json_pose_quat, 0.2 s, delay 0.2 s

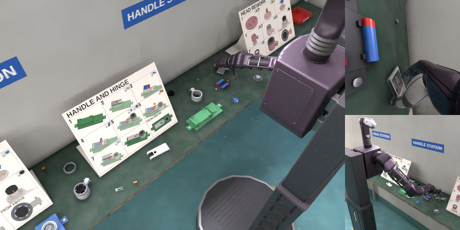R 550 -329 12, 23 -53 -82, 92 40 0, 33, tips 12 8 104, 13 71 105, 5 37 62, -8 34 55, -18 32 50. Base. Camera -123 637 1025, 47 -42 -78, -67 -74 0
{"arm": {"position": [0.550, -0.329, 0.012], "rotation": [0.254, 0.521, 0.798, -0.164], "gripper": 0.033, "thumb": [0.012, 0.008, 0.104], "index": [0.013, 0.071, 0.105], "middle": [0.005, 0.037, 0.062], "ring": [-0.008, 0.034, 0.055], "little": [-0.018, 0.032, 0.050]}, "base": [0.000, 0.000, 0.000]}

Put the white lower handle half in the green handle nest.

{"arm": {"position": [0.551, -0.330, 0.011], "gripper": 0.025, "thumb": [0.012, 0.014, 0.104], "index": [0.013, 0.065, 0.105], "little": [-0.018, 0.032, 0.049]}}
